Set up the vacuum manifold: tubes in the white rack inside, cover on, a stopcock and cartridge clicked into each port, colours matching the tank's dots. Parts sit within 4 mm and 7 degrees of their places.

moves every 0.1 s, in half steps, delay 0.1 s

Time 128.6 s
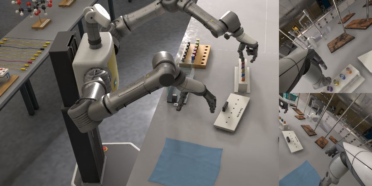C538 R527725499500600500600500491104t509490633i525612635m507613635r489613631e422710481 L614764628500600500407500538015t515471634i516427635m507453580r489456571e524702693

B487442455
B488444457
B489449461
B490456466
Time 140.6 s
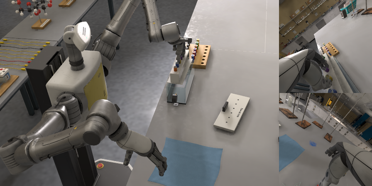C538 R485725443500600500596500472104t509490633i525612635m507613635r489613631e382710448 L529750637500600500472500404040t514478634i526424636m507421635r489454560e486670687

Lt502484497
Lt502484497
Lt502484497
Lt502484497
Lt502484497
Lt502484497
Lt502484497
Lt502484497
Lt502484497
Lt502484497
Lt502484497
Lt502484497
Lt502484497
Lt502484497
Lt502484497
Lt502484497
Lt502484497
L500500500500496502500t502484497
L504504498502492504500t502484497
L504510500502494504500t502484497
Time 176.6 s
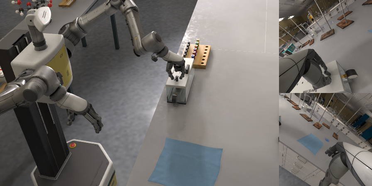C538 R429724495500600500596500472104t509490633i525612635m507613635r489613631e326710501 L523765615500600500400500501014t515471634i517429635m507453575r489455567e458690694

Lm500500502r500502504
Lt500498500m500500502r500501503
hold
Lm499500502
L498494504m499500502
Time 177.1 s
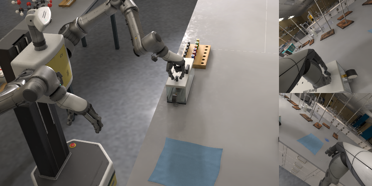C538 R428724495500600500596500472104t509490633i525612635m507613635r489613631e326710501 L523765615500600500400500501011t515469634i517430635m507453578r489457571e458690694

L499476506m500500502
L501456510
L505436533
L508430559e483472543
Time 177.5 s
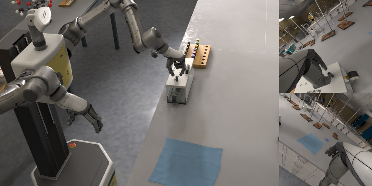C538 R428725495500600500596500472104t509490633i525612635m507613635r489613631e326710501 L523757618500600500400500501011t515469634i517430635m507453580r489457571e456687697

L513438588e483476563
L517456606e488488577
L522476613500502500500e489500583
L522490613e489506581
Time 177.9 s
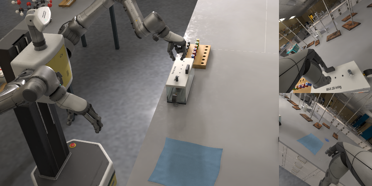C538 R428724496500600500596500472104t509490633i525612635m507613635r489613631e326710501 L527747638500600500400500502011t515469634i517430635m507453580r489457571e452683714

L520500615e489512581
L520506615500502500500e488516579
L520516615e488522577
L520524613500502500500e489528571
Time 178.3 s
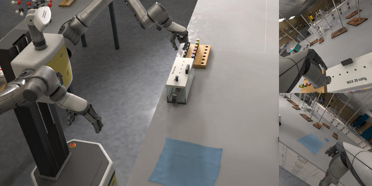C538 R428725495500600500596500472104t509490633i525612635m507613635r489613631e326710501 L532748659500600500400500503011t515469634i517430635m507453580r489457571e450685728

L521534611e489530565
L519542607500502500500e490534561
L518552600e490536555
L516562596500502500500e493538550
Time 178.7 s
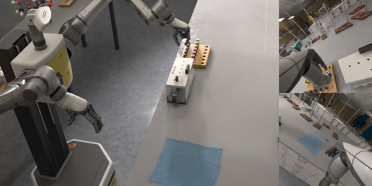C538 R428725496500600500596500472104t509490633i525612635m507613635r489613631e326710501 L537758684500600500400500504011t515469634i517430635m507453580r489457571e446693747

L515574586e498540540
L512584574e503540530
L509590551
L505586533
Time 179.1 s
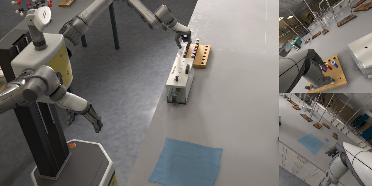C538 R429724496500600500596500472104t509490633i525612635m507613635r489613631e326710501 L540775699500600500400500505011t515469634i517430635m507453580r489457571e445701755

L500568516
L497544506
L498520500
hold
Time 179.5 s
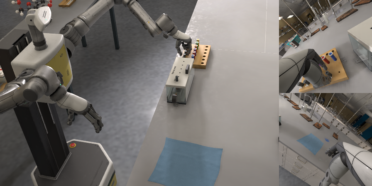C538 R429724496500600500596500472104t509490633i525612635m507613635r489613631e326710501 L540786701500600500400500505011t515469634i517430635m507453580r489457571e447706756

hold
L498496502
hold
L498498502
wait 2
L498500502t501498500i500502500
L498502502500502500500t501496500i500504500
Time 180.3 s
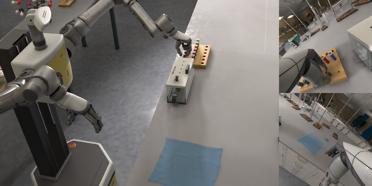C538 R429724496500600500596500472104t509490633i525612635m507613635r489613631e326710501 L540786701500600500400500505011t515469634i517430635m507453580r489457571e447706756

hold
Lt500497500i500504500
Lt500497500i500504500
Li500504500
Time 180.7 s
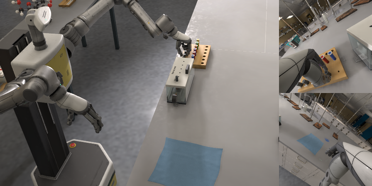C538 R429724496500600500596500472104t509490633i525612635m507613635r489613631e326710501 L540786701500600500400500506004t516464634i517435635m507453580r489457571e447706756

Lt500497500i500504500
Lt500501500i500501500
Lt500495499i501506498m500500499r500500499
Lt501489497i502512496m500500497r500500497
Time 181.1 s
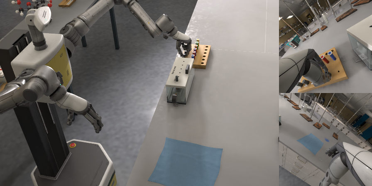C538 R429724496500600500596500472104t509490633i525612635m507613635r489613631e326710501 L540786701500600500400500506003t516464634i517437635m507453580r489457571e447706756

L498496500t502481493i503518493m500500496
L498482500t503470487i505528486r500500497
L498462498t504465482i507533481m500500497r500500497
L495436491t504466483i507534481m500500497r500500497e493470489
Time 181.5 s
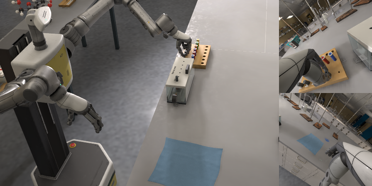C538 R429724496500600500596500472104t509490633i525612635m507613635r489613631e326710501 L540783701500600500400500506000t517461633i518438635m507453576r489456567e446705756

L494418481t504465483i506535481m500500497r500500497e494462483
L490408463t504465483m500500497r500499497e497460474
L488412446502498500500t504465483m500500497r500499497
L487418432t504465482i507535480m500500497r500499497
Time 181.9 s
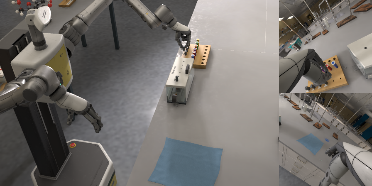C538 R428724496500600500596500472104t509490633i525612635m507613635r489613631e326710501 L539767695500600499400500506000t517461633i518438635m507453573r489456564e445699754

L484424424t504465482m500500497
L482436418t504465482m500499497r500499498
L481444414500498500500t504465483e515464437
L480452407t504465483r500498499e515464429
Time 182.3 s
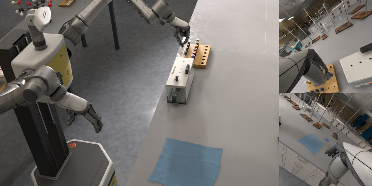C538 R429724496500600500596500472104t509490633i525612635m507613635r489613631e326710501 L536752678500600500400500505000t517461633i517438635m507452569r489455561e446691745

L480460403500498500500t504465483e516470427
L478470401t504465483e518478423
L478476401500498500500t504465483e518482421
L478486399500496500500t504465483e519488417
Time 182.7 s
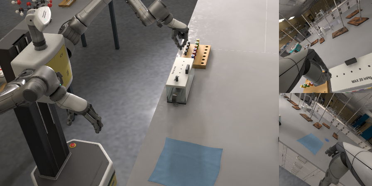C538 R429725495500600500596500472104t509490633i525612635m507613635r489613631e326710501 L531744654500600501400500503000t517461633i517438635m507452568r489453560e449683726

L478496399t504465483e517492413
L478510399t504465483e517498413
L480524405498498500500t504465483e519506417
L484542422t504465483e519516430
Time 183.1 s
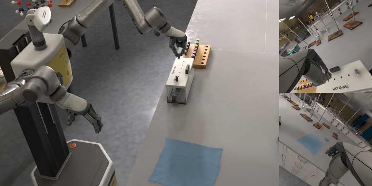C538 R428724495500600500596500472104t509490633i525612635m507613635r489613631e326710501 L527746632500600501400500501000t517461633i517438635m507452568r489453560e453682709

L488558440t504465483
L491556469t504465483
L495544489t504465483
L498522502t504465483
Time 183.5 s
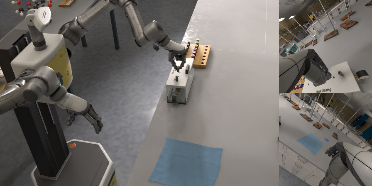C538 R429725495500600500596500472104t509490633i525612635m507613635r489613631e326710501 L525757624500600500400500500000t517461633i517438635m507452568r489453560e456687702

L498506504t504465483
Lt504465483
Lt504465483
Lt504465483
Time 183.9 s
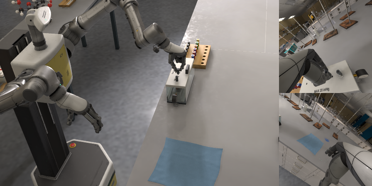C538 R428724495500600500596500472104t509490633i525612635m507613635r489613631e326710501 L525758624500600500400500501000t517461633i517438635m507452568r489453560e456687702

Lt504465483
Lt504465483
Lt504465483
Lt504465483
L500504502t504465483
L500510504t504465483
L500512504t504465483
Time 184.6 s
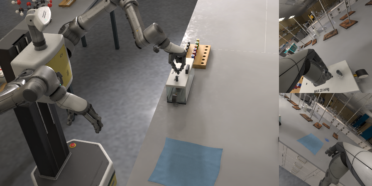C538 R428724495500600500596500472104t509490633i525612635m507613635r489613631e326710501 L525759624500600500400500501000t517461633i517438635m507452568r489453560e457688702

L500512504t504465483
L500510502t504465483
L498510502t504465483
L496508504t504465483
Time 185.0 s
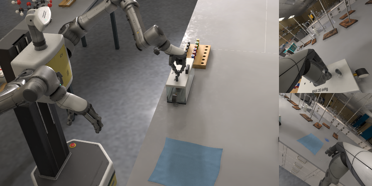C538 R428724496500600500596500472104t509490633i525612635m507613635r489613631e326710501 L526762624500600500400500501000t517461633i517438635m507452568r489453560e458689702

L496510504t504465483
L498510504t504466483
Lt504466483
L498508504t504466483
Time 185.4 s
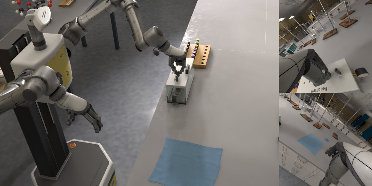C538 R428724495500600500596500472104t509490633i525612635m507613635r489613631e326710501 L525763624500600500400500501000t517461633i517438635m507452568r489453560e458689702

Lt504466483
Lt504466483
Lt504466483
Lt504466483
L498514504t504466483
L498520504t504466483e503506490
L498522504t504466483
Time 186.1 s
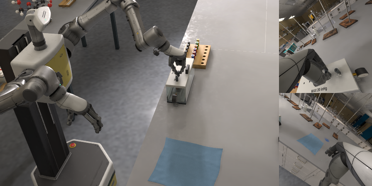C538 R428725495500600500596500472104t509490633i525612635m507613635r489613631e326710501 L525763624500600500400500501000t517461633i517439635m507452568r489453560e458689702

L496524504t504466483
L498526504t504466483
L500526504t504466483
L500526504t504466483
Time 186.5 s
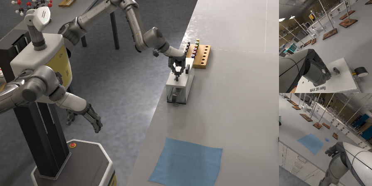C538 R428724496500600500596500472104t509490633i525612635m507613635r489613631e326710501 L525764624501600499400501501000t517461633i517439635m507452568r489453560e458689701

Lt504465483i507534481
L500516504t504465483
L500508504t504465483
Lt504466483
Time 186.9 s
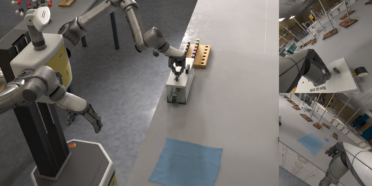C538 R428725495500600500596500472104t509490633i525612635m507613635r489613631e327710501 L525764624500600500400500501000t517461633i517439635m507452568r489453560e458689701

L498508504t504465483
Lt504465483
Lt504466483
Lt504466483
Lt504466483
Lt504465483
L498504504498500502500t504466483
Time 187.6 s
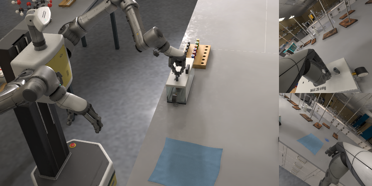C538 R428724495500600500596500472104t509490633i525612635m507613635r489613631e326710501 L525764624500600500400500501000t517460633i517439635m507452568r489453560e458689702

L500502504494500503500t504466483
L501500508483500506500t504466483
L501500514473500509500t504465483
L502500516469500511500t504465483
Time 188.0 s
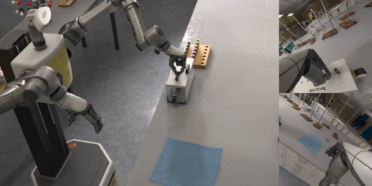C538 R429725495500600500596500472104t509490633i525612635m507613635r489613631e326710501 L526764624496599489400496501000t517461633i518439635m507452568r489453560e458691708

L502498516471500511500t503469485i506531483
L499496510481500506500t504465483i507534481
L498490504t503472487i505528486m500499499r500500499e499498506
L496480500t502480492i504521491m500499498
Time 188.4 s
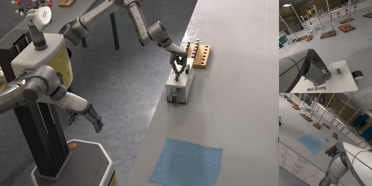C538 R429724496500600500596500472104t509490633i525612635m507613635r489613631e326710501 L526763626492597475400492502000t517460633i518439635m507451568r489453560e459693715

L496474500t502481493i503519492
L498484504t501485495i503516494
Lt501485495m500500501
Lt502484495i503516494
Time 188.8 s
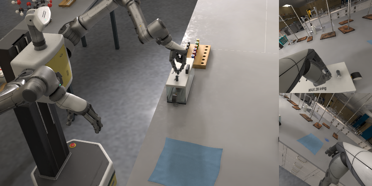C538 R428724495500600500596500472104t509490633i525612635m507613635r489613631e326710501 L526760625492597475400492502001t517462634i517439635m507451567r489453559e458691715

Lt502484494
Lt502484494
Lt501484494r500500501
Lt501484495
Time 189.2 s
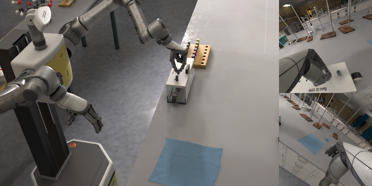C538 R428724495500600500596500472104t509490633i525612635m507613635r489613631e326710501 L526760625492597475400492502000t517461633i518439635m507451567r489453560e458691715

Lt501484495
L500496504t501486495i502514494
L499478508t501488496i501512496
L500456516t501490497i501510497
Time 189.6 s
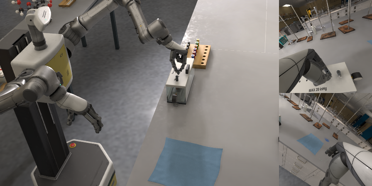C538 R429725495500600500596500472104t509490633i525612635m507613635r489613631e326710501 L526758626492597475400492502001t517461634i517439635m507451568r489453560e458691715

L504440541t501491497i501509497m500501500
L511434568t501493498i501508497e478482540
L515444592502502500500t501493498e476488554
L517462606504502498500i501507498e479498562
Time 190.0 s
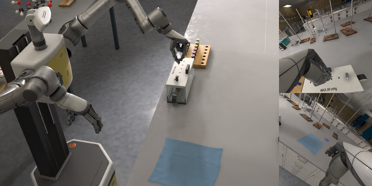C538 R428725495500600500596500472104t509490633i525612635m507613635r489613631e326710501 L528747635492597475400492502001t517462634i517438635m507451568r489453560e454688721

L518480613504502498500t501493498e481508566
L520494613504502498500e481514566
L520508613504502498500t501494498i501507498m500500501e483518563
L518516613504502498500t501492498i501508497e482522560
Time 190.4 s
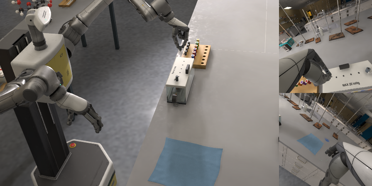C538 R429724496500600500596500472104t509490633i525612635m507613635r489613631e326710501 L532744659493597478400493503001t517462634i517438635m507452568r489453560e449689736

L518526613504502498500t501493498i501507497e482526558
L517536608504502498500t501492498i501509497e484530553
L517548602t501490497i501510497e487532549
L516558596502502498500t502488496i502511496m500500499e489534543
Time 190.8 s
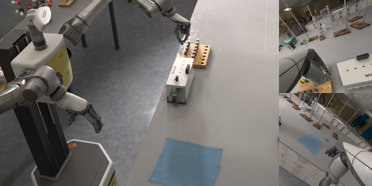C538 R428724496500600500596500472104t509490633i525612635m507613635r489613631e326710501 L537752685494598481400494505001t517462634i517438635m507452568r489453560e444695752

L515572588t501487495i502513495e494534536
L512582576t502486495i503514494
L508590555t502486495
L504592537502500498500t501486495i502514495
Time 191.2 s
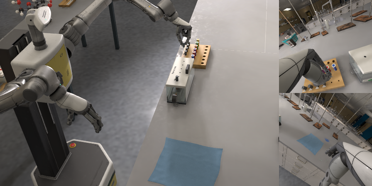C538 R428724496500600500596500472104t509490633i525612635m507613635r489613631e326710501 L540769700494598482400495505000t517461634i518439635m507452568r489453560e443703759

L500576520t501488496i501511496
L497552508t501493498i500506498
L498526502t501495499i501505499m499500501
hold
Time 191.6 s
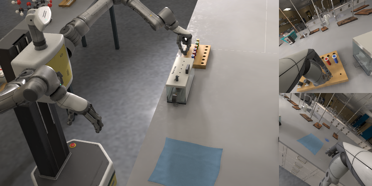C538 R429724496500600500596500472104t509490633i525612635m507613635r489613631e326710501 L540782703494598483400495506001t517462634i517438635m507452568r489453560e444708761

Li501506498r500501501
Li501507498m500500501
hold
hold
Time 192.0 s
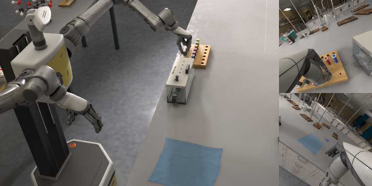C538 R428724496500600500596500472104t509490633i525612635m507613635r489613631e326710501 L540782703494598483400495506001t517462634i517438635m507452569r489454561e444708761

hold
hold
L498498500
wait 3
L498504500502500498500e505496492
L498510500504500496500
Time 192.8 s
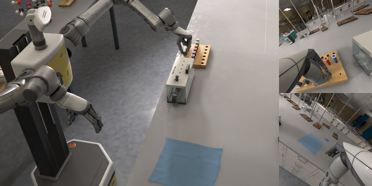C538 R429724496500600500596500472104t509490633i525612635m507613635r489613631e326710501 L540782703495598483400496505001t517462634i517438635m507452569r489454561e445708760

L498512500
L498510502502500498500
L498506502
L496506500
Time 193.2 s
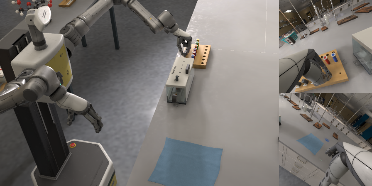C538 R429724496500600500596500472104t509490633i525612635m507613635r489613631e326710501 L540784703496599485400497505001t517462634i517438635m507452569r489454561e445708760

L498506500
L498504502
hold
hold
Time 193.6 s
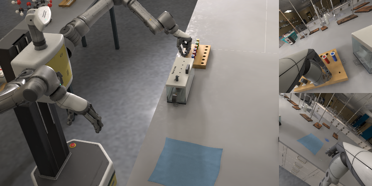C538 R429724496500600500596500472104t509490633i525612635m507613635r489613631e326710501 L540786703496599485400497505001t517462634i517438635m507452569r489454561e445709760

hold
L498500500
L498504500
L498506502
L498504502
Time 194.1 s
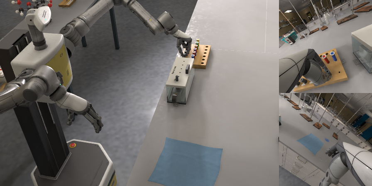C538 R429724496500600500596500472104t509490633i525612635m507613635r489613631e326710501 L540787703496599485400497505001t517462634i517438635m507452569r489454561e445709760

hold
hold
hold
Lt501497499i500503499
